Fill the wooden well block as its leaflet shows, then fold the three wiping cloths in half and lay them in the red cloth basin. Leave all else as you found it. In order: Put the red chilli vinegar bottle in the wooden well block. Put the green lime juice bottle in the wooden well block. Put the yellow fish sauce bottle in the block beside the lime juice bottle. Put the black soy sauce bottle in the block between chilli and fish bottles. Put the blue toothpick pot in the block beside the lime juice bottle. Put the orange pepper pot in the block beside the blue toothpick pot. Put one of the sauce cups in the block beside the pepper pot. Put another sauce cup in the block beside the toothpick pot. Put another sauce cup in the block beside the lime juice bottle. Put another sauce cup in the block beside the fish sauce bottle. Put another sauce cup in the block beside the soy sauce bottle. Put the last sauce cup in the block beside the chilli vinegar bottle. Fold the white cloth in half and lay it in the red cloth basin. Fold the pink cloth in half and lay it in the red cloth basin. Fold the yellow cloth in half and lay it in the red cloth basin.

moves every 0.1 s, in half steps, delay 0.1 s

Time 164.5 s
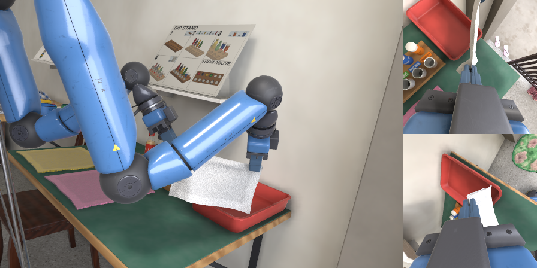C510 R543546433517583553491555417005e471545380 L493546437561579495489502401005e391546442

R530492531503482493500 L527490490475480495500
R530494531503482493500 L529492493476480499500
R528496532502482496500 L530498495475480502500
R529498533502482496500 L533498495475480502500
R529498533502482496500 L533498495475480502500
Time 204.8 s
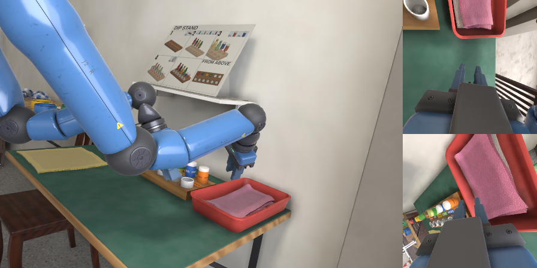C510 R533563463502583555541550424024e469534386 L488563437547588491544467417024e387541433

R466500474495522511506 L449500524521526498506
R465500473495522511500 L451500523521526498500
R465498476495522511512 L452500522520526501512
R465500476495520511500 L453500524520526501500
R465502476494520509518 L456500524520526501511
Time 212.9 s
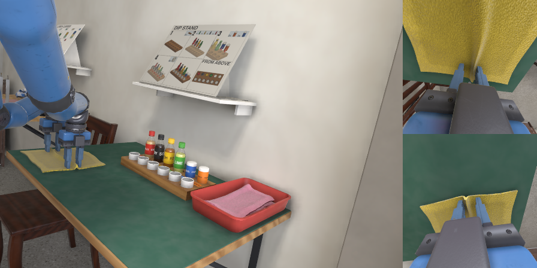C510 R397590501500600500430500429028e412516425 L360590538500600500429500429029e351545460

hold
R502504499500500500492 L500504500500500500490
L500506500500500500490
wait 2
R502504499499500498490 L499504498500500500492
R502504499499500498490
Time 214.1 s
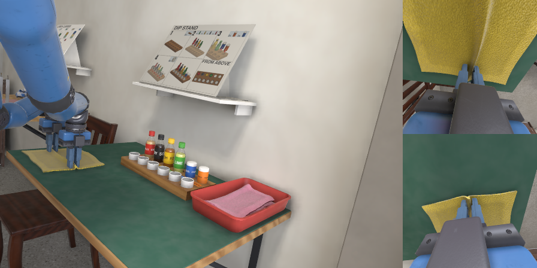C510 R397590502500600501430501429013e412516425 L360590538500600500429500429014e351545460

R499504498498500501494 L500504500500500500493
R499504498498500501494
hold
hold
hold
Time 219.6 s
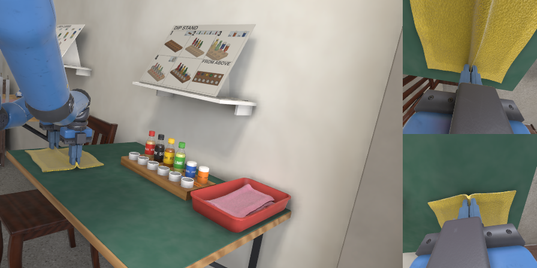C510 R398585502498600507430504429006e414521421 L362585539503600507430507429006e351545458

R529420500527498504500 L529418500528498488500
R534420497527498501500 L534422497524498489500
R537424495526498499500 L537426497522498490500
R541430492523496499500 L542430494521498488500
R550440481518496495500 L548442478514498488500
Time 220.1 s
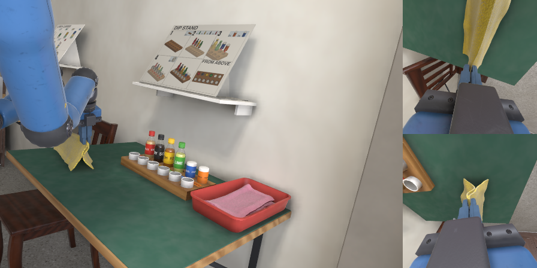C510 R407564502496595532431520430006e419533409 L371563538512594531433531432006e352547452

R557454467512496492490 L554456462507498488500
R564472455506496491500 L556472451501498487500
R565486450503498491500 L558484442497498488500
R566492447501498490500 L558492440493500490500
R566492447499498488500 L558494440493500490500
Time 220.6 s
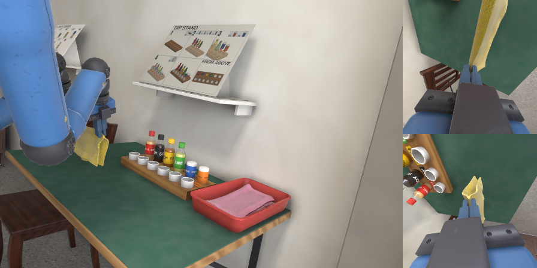C510 R424554491501592540436531430005e425539399 L386554526522591535439541432006e353549446

R566492447499498488500 L560492439493500490500
R566492447499496491500 L559492437493500490500
R566492447499496491500 L559492437494500492500
R566492447501498490500 L560492439494500492500
R566492447499498488500 L560492439493500490500
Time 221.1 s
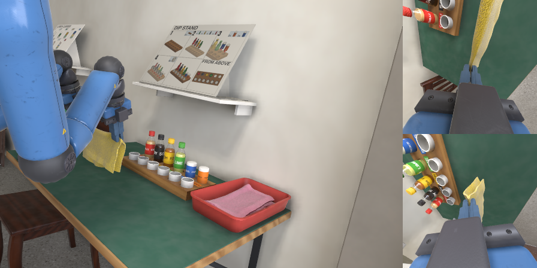C510 R442552476508591540441537428005e430544389 L403552509530591530442542430006e354550439

R566490447499498488500 L560492439493500490500
R564490448501498490500 L558492440493500490500
R564492445499498491500 L560492439493500490500
R566492447499498491500 L559490437493500490500
R566492447501500490500 L559490437493500490500
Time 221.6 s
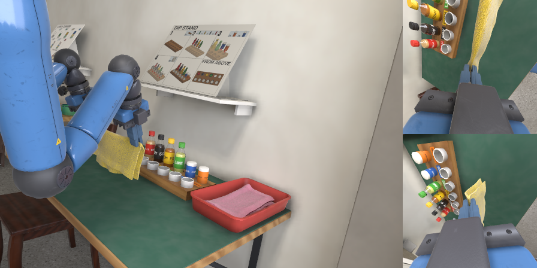C510 R460550461516590540446542427005e433547379 L419550492537589525446543427006e354550435

R564492448499500488500 L558492440493502490500
R564492448499498488500 L558492440493502490500
R564492448499496491500 L558492440492500491490
R565492450499496491500 L560490439492498491500
R569492456500492493500 L559492437489494491500
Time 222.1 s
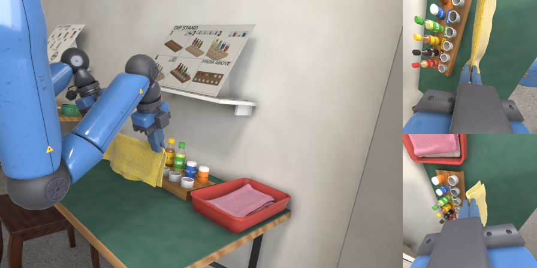C510 R478547446523588541452546426005e435549371 L436547474545587520450543425006e357550434

R573494461502488492500 L556494436485492488500
R573494466502484492500 L555494435481490489500
R571494470501482494500 L555494435478486488500
R570496472501482494500 L555494435478484488500
R570496472502482492500 L555496435476484489500
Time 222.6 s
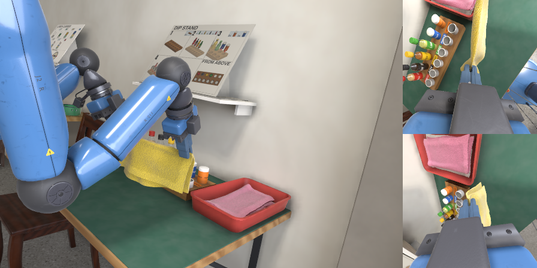C510 R498546436522587545465550421005e441548369 L452546456552585511463534414005e363549433

R568496472502482492500 L555494435476484489500
R568494472502482492500 L557494434475484491500
R566494473502482492500 L555494435475482491500
R564496474503482493500 L556496436474480493500
R563496475503484493500 L557496438472480494500
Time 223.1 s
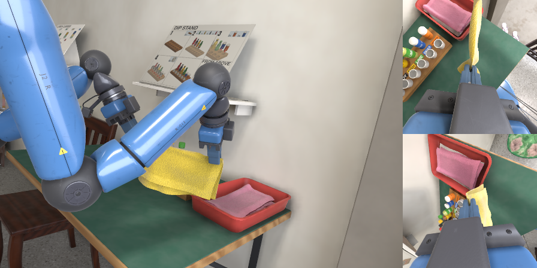C510 R517545429519584551483554417005e451546369 L467544438559581501480516403005e371548431

R560496475502484492500 L554494440471482493500
R552496477503486493500 L547494447476484492500
R541496482501490494500 L539496457479486494500
R530496487501492494500 L526496471483488497500
R519498492 L517496482489492498500
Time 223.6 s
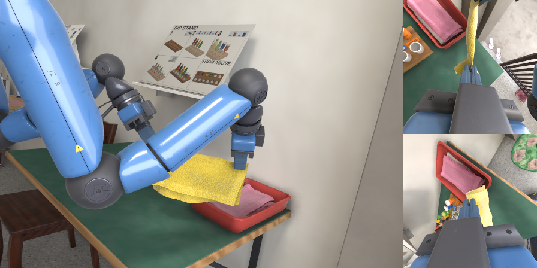C510 R531544423516582555497556417005e461543368 L481544423563577493496494400005e379545428

R509500496501498497500 L507498493
hold
hold
hold
hold
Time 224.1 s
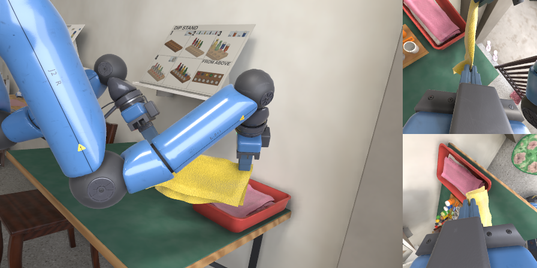C510 R533544422516582555499556417005e462542368 L483543421564577492498491400005e380545428

hold
hold
hold
hold
hold
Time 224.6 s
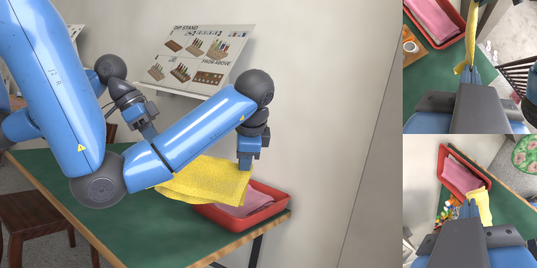C510 R533544422516582555499556417005e462542368 L483543421564577492498491400005e380545428

hold
hold
hold
hold
hold
B505500500
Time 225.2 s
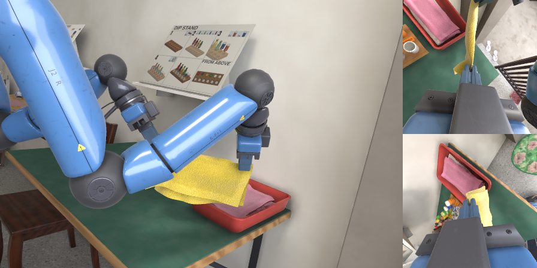C510 R533544422516582555499556417005e462542368 L483543421564577492498491400005e380545428

B513500500
B521500500
B527500500
L504504509498500501500 B530500499
B529500499
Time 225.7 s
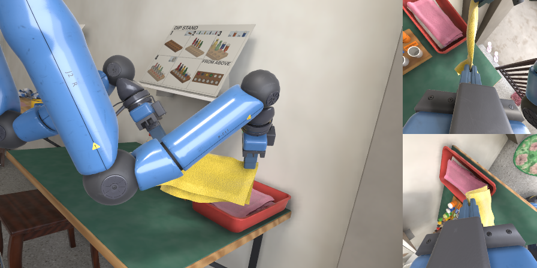C510 R538544428516582556499556417005e468542374 L488543427564577492498491400005e386545434

B525500500
B518500500
B509500500
hold
hold
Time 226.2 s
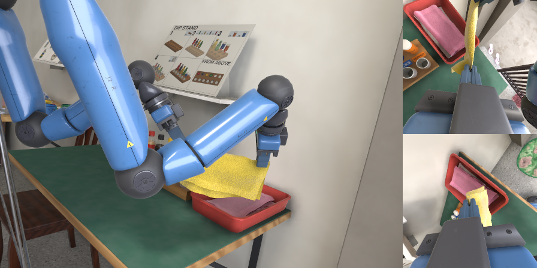C510 R547544437516582555499556417005e476542382 L497544436563577491498490400005e394544443

hold
hold
hold
hold
hold
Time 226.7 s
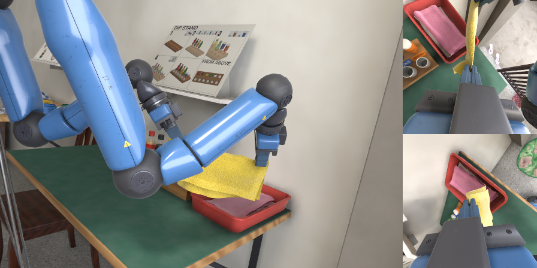C510 R547544436516582555499556417005e476542382 L496543435564577492498491400005e394544442

hold
L496498501
hold
R500500500 L501500502
L501500502
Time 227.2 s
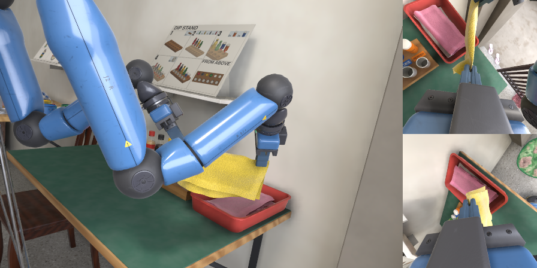C510 R547544436516582555499556417005e476542382 L496543435564577492498491400005e394545442

hold
hold
hold
hold
hold
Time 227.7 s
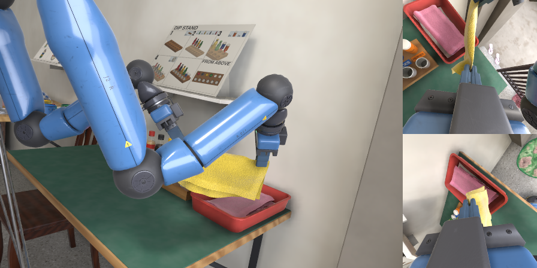C510 R547544436516582555499556417005e476542382 L497543435564577492498491400005e394544442

hold
hold
hold
hold
hold
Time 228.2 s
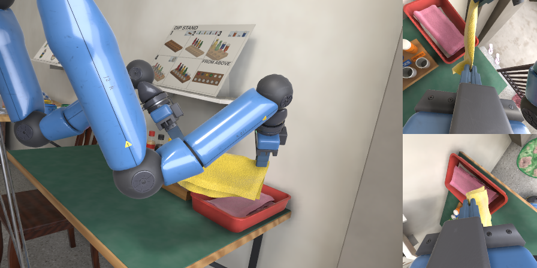C510 R547544436516582555499556417005e476542382 L497543435564577492498491400005e394544442

hold
hold
hold
hold
hold
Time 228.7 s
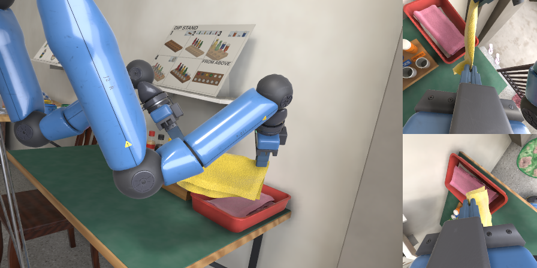C510 R547544436516582555499556417005e476542382 L497543435564577492498491400005e394544442

hold
hold
hold
hold
hold
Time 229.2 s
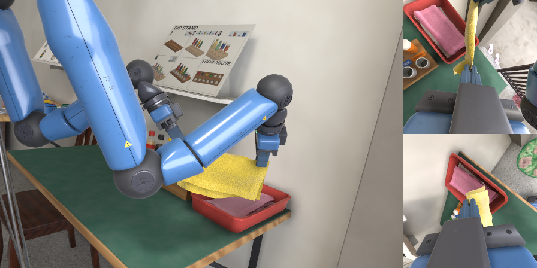C510 R547544436516582555499556417005e476542382 L497543435564577492498491400005e394544442

hold
hold
hold
hold
hold
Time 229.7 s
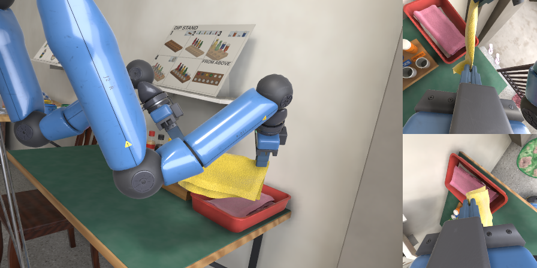C510 R547544436516582555499556417005e476542382 L497543435564577492498491400005e394544442

hold
hold
hold
hold
hold
